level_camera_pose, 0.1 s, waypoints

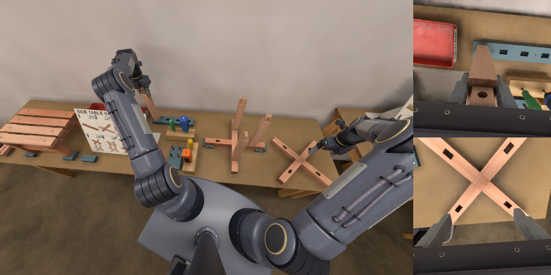R 585 642 289, 0 100 0, 100 0 -9, 100. L -374 589 655, 0 100 0, 100 0 -9, 38. Base. Camera 857, 0 86 51, 100 0 0
R646660322500600500600500491100 L407647414500600500600500491038 B500500500

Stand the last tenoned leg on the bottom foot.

R646661322500600500600500491100 L406647414500600500600500491000 B500500499
